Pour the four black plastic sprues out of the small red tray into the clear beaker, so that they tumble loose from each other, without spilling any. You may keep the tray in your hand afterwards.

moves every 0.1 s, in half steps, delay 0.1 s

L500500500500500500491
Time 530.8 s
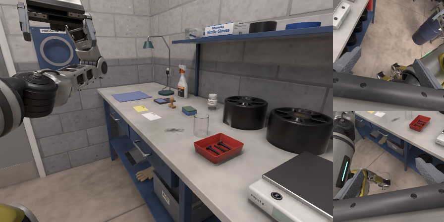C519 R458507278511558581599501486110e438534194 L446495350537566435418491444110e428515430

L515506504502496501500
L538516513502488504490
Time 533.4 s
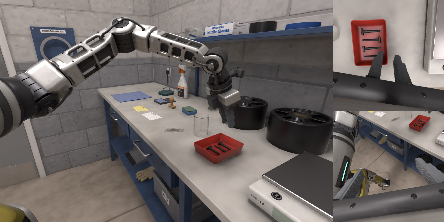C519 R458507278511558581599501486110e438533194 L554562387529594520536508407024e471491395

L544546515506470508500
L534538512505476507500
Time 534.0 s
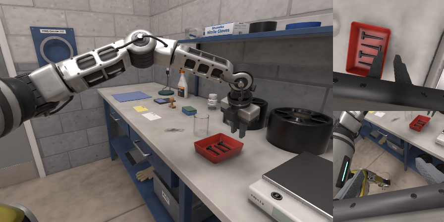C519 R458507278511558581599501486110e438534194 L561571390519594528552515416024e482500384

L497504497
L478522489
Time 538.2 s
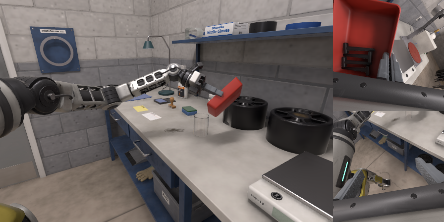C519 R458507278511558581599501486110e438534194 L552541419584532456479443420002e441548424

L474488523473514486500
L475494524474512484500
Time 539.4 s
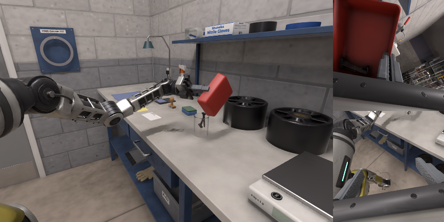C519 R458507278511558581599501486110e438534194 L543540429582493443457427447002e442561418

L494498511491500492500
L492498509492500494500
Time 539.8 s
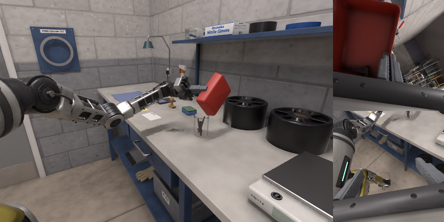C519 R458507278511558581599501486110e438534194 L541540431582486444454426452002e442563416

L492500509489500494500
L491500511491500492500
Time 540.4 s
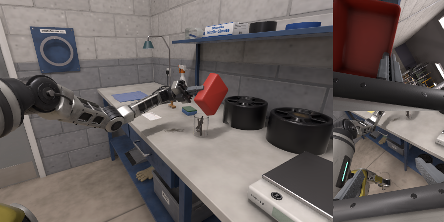C519 R458507278511558581599501486110e438534194 L538540435580471447447425461002e444565414

L487502515486500489500
L489502514486500489500
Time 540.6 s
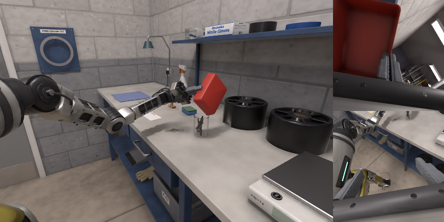C519 R458507278511558581599501486110e438534194 L537540436578465448444425465002e444566413

L494502508491500492500
hold
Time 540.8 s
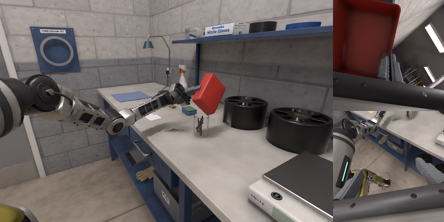C519 R458507278511558581599501486110e438534194 L536540437577461450442425468002e445567412

hold
L500498500
hold
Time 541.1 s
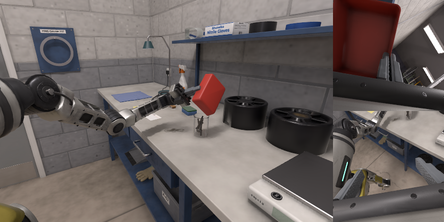C519 R458507278511558581599501486110e438534194 L536540437577461450442425469002e445567412

hold
L500486497502500501500
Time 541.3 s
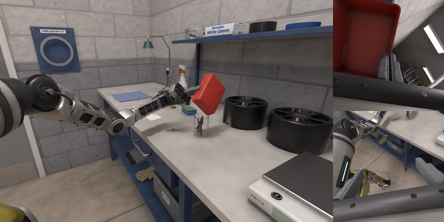C519 R458507278511558581599501486110e438534194 L536540438577461450442425468002e445567412

L498472490503500503500
L486460463509500508500
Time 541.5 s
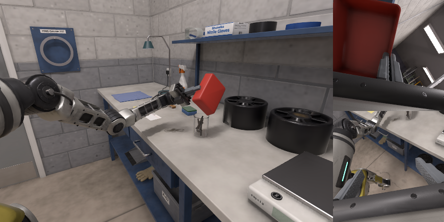C519 R458507278511558581599501486110e438534194 L536538437577462450442425468002e444567413

L475456433515500513500
L464464414521500515500
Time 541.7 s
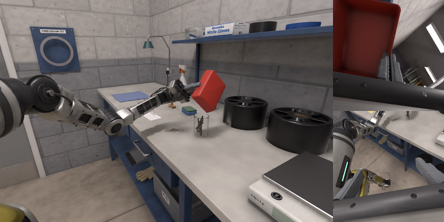C519 R458507278510558581599501486110e438534194 L534534432579467448445424464002e437570413

L461476409523502513500e438518501
L466486418518502512500e452510499
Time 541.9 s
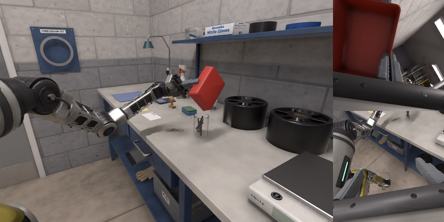C519 R458507278510558581599501486110e438534194 L530530422581477446450424458002e430572414

L474490437514502509500
L485494465509502505500
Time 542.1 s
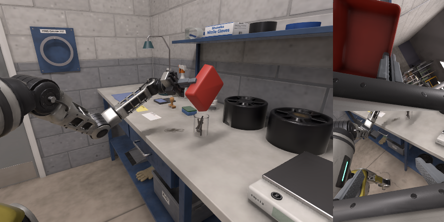C519 R458507278510558581599501487110e438533194 L527529414582484445453425453002e425572414

hold
hold
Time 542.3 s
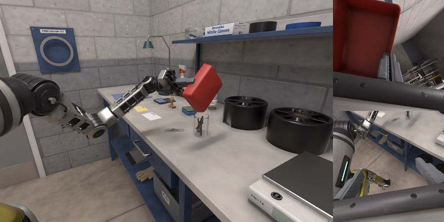C519 R458507278511558581599501486110e438533194 L525528411582486444454426451002e424572414

hold
hold
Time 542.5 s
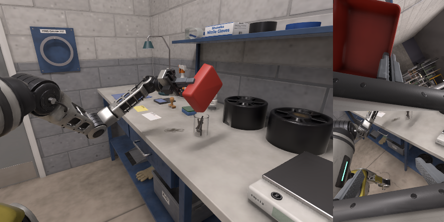C519 R458507278511558581599501486110e438533194 L525528411582486444454426451002e425572414

hold
hold
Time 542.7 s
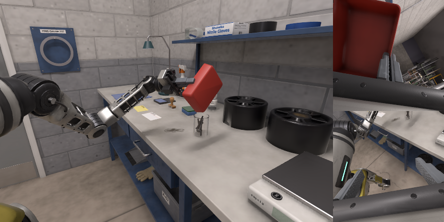C519 R458507278511558581599501486110e438533194 L525528411582486444454426451002e425572414

hold
hold
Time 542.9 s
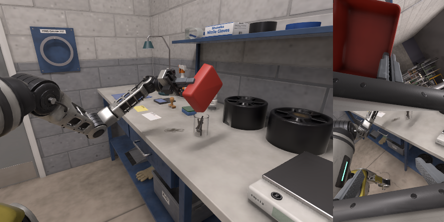C519 R458507278511558581599501486110e438533194 L525528411582486444454426451002e425572414

hold
hold
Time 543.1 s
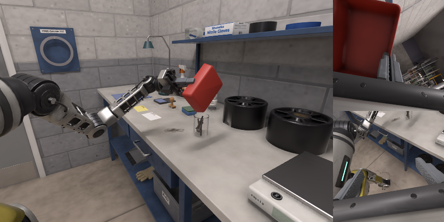C519 R458507278511558581599501486110e438533194 L525528411582486444454426451002e425572414

hold
hold
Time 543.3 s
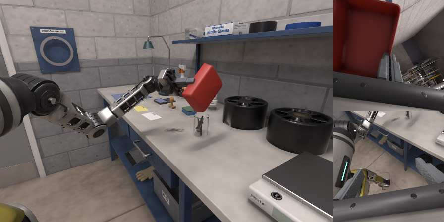C519 R458507278511558581599501486110e438533194 L525528411582486444454426451002e425572414

done
